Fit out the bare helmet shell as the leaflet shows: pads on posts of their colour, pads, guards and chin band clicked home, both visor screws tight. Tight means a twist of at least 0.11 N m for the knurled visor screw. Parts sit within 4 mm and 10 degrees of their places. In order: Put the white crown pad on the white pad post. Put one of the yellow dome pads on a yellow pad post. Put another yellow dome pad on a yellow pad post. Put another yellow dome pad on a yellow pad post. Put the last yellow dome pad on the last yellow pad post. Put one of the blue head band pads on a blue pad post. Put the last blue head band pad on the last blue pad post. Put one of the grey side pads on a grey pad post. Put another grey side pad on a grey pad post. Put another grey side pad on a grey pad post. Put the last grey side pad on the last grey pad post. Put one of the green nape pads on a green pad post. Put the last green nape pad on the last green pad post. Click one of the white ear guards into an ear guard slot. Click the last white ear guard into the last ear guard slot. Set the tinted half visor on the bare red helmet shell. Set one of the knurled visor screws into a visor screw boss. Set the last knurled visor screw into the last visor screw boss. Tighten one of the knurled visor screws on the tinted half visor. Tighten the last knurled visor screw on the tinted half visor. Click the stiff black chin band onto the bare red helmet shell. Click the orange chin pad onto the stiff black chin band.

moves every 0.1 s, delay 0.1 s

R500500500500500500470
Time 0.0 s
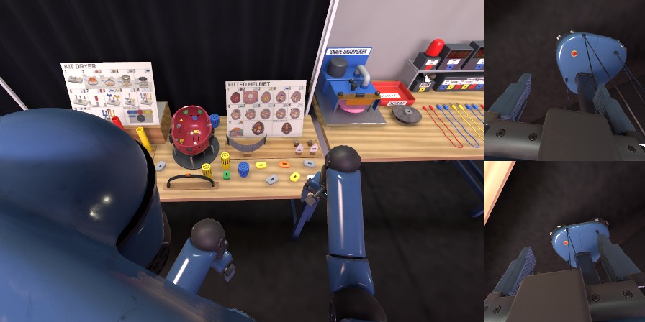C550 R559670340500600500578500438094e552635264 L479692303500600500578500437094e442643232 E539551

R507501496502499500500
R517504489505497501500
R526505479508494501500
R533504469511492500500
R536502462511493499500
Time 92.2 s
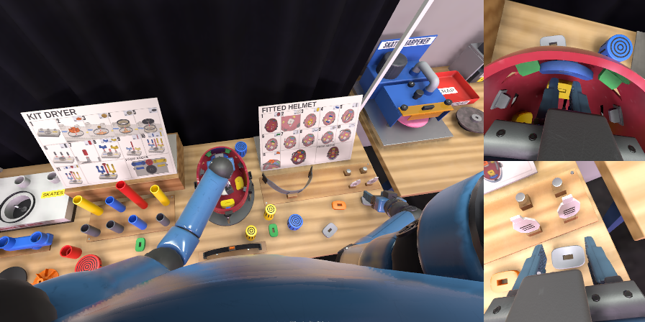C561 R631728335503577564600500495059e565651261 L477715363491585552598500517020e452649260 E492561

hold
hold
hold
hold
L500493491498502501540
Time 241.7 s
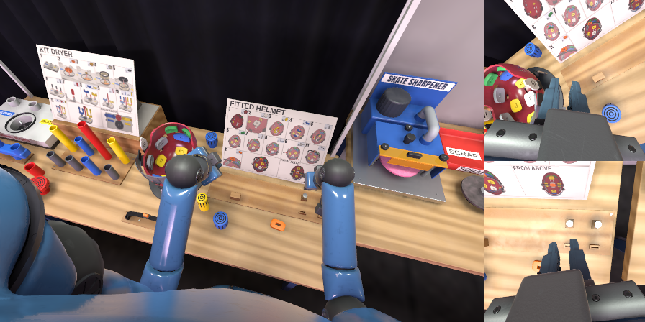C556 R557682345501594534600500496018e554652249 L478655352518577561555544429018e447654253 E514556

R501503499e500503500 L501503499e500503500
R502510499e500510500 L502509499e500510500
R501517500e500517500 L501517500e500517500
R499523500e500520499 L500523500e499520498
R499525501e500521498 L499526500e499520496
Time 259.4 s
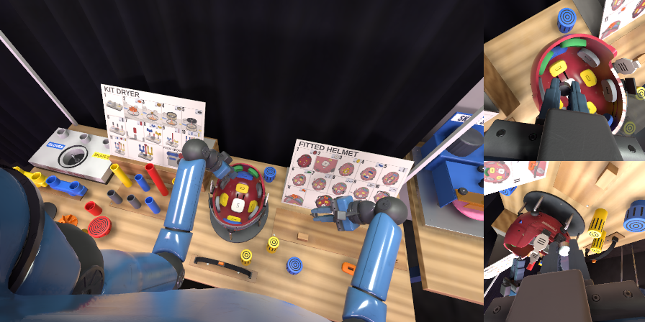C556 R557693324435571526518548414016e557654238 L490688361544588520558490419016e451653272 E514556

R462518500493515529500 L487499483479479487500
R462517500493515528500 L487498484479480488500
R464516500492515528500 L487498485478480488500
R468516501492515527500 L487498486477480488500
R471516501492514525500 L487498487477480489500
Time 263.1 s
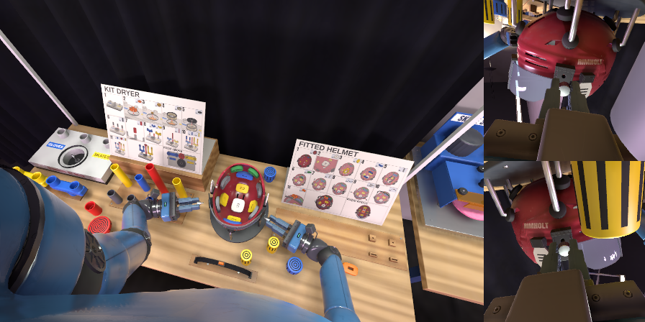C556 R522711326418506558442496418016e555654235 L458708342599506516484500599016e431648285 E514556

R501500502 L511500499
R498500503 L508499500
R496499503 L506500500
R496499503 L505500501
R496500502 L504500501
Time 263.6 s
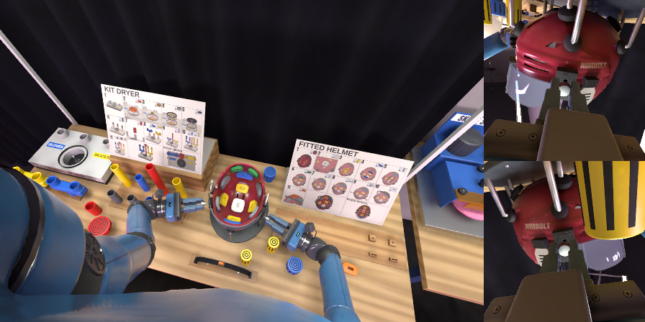C556 R521711328419506558442496419016e555654236 L462709342599506515485500599016e433649283 E514556

R497500502 L503500501
R497499502 L504500500
R497499502 L505500500
R497500502 L506501500
R496500502500500501500 L507501500
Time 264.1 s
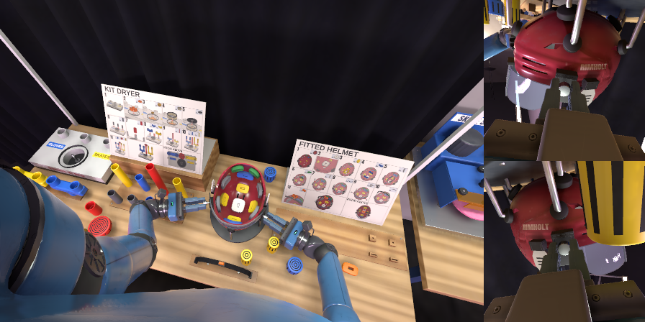C556 R520711329419507558441496419018e555654236 L464709342599506516484500599016e435649283 E514556

R497500502495500504500 L505501500506501501500
R496500502486501510500 L505502499516502503500
R497500502480501515500 L505502499524502504500
R497500502478501516500 L505501499527502504500
R498500502483502513500 L505501498520502504500
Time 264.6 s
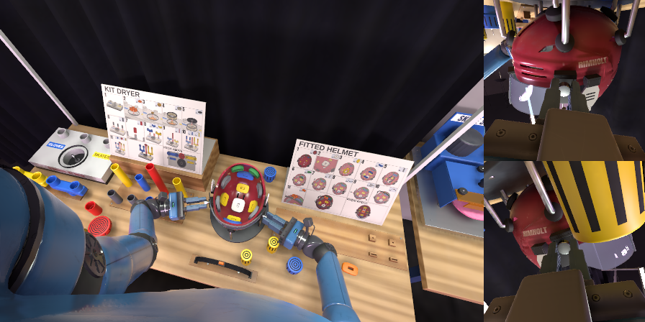C556 R520711330419506558442474423017e555654237 L465709343599506516486478596016e435649283 E514556

R499500500492501506500 L503501498509502502500
R501500499 L502501497
R502500499 L500501497
R503500498 L499501497
R503500498499501500500
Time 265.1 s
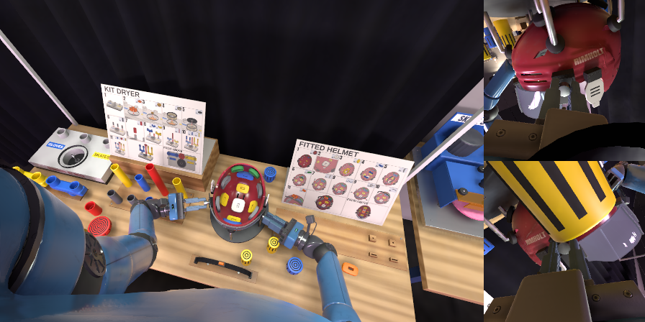C556 R520711329419506558446456428017e555654237 L465709342599506516488460591016e435649283 E514556

hold
hold
R502500500 L500500498478499497500
R500500500 L500500497458498494500
R500500500500500500500 L501500497469498495500
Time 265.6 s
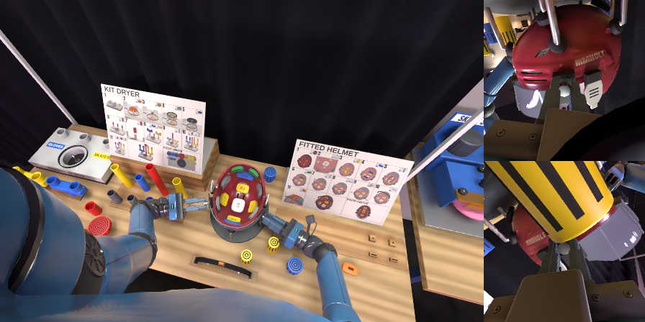C556 R519711329419506558446455429017e555654237 L464709342599506516487473595016e434649283 E514556

hold
L502500498498501500500
L504500499
L505500499
L506500498502501500500
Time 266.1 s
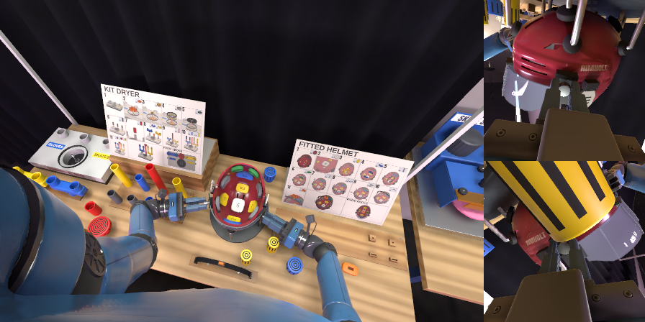C556 R520711329418506558446455428017e555654237 L465709342599506516484500599016e435650282 E514556

L506501497511501502500
L505501497521502504500
L505501497526503504500
L505501497525503504500
L504501497515502503500
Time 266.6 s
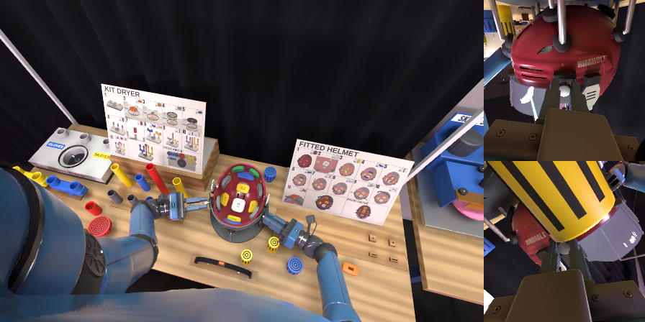C556 R520711329419506558446455429017e555654237 L465709342598506516486473595016e435650282 E514556

L502501496
L500501496
L500501497
L500500498
hold
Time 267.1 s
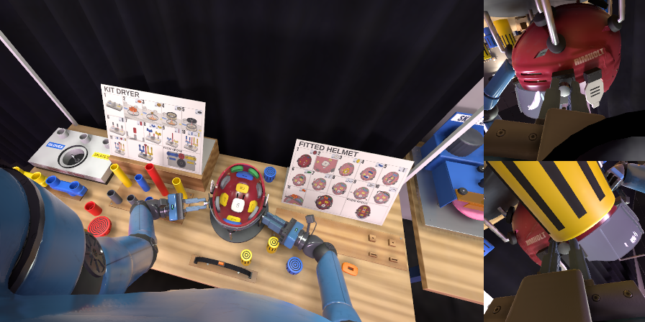C556 R519711329418506557447455428017e555654237 L464709342599506516488460591016e434650282 E514556

hold
L500500499478499496500
L500500500459498493500
L500500500470499495500
L500500500489500499500
L501500500
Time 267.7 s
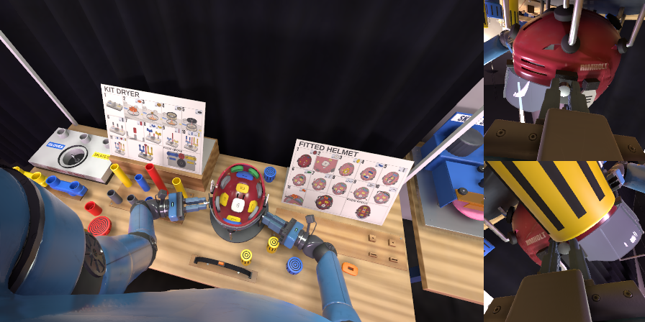C556 R519711329419506558446455428017e555654237 L464709342599506516484498599016e434649283 E514556

L503500500
L504500500
L505500499502500500500
L505500499512501502500
L505501499522502504500
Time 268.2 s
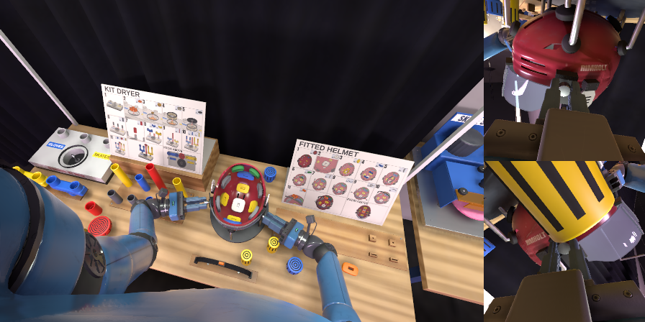C556 R520711329419506558446455429017e555654237 L465709343599506516484499599016e435649283 E514556

L505501499526502504500
L504501499525502504500
L503501498516502503500
L501501498
L500501498
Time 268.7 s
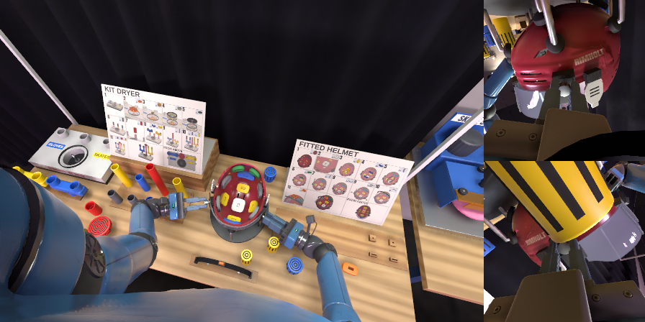C556 R520711329419506558446455429017e555654237 L465709343599506516488460591016e435649283 E514556

L499500498
hold
hold
hold
L500499498478498496500
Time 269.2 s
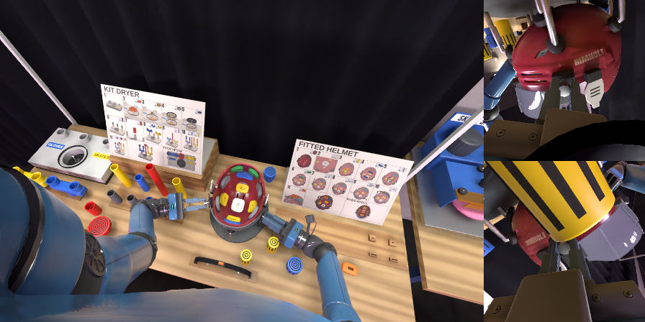C556 R519711329418506557446455428017e555654237 L464709342599506515489460591016e434649283 E514556

L500499498458497493500
L500499498470499495500
L500499498490500498500
L502500499
L504500499500500500500
